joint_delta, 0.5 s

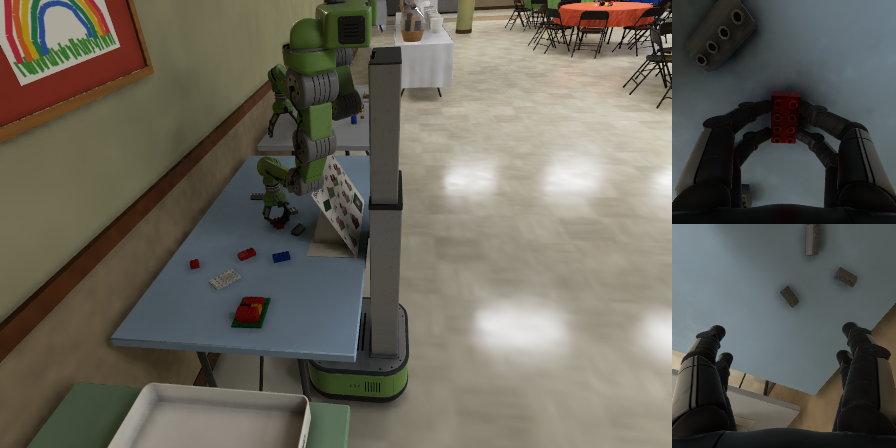R joints 46 -20 80 54 118 150 47, 360 -487 1042, 0 0 -100, 90 43 0, 126, tips 18 -74 147, 18 74 147, -18 74 147, -18 -74 147. L joints -50 5 11 68 148 102 47, 338 -106 783, 0 0 -100, 87 49 0, 26, tips 18 22 146, 18 -20 146, -18 -21 146, -18 21 146. Torso joints 831. Base. Camera -131 1283 1680, 13 -83 -54, -99 -12 -6

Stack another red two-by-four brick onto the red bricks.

R500499501501500500500500m500500500r500500500 L508480520527482538482484t500476489i500535482m500533483r500466484
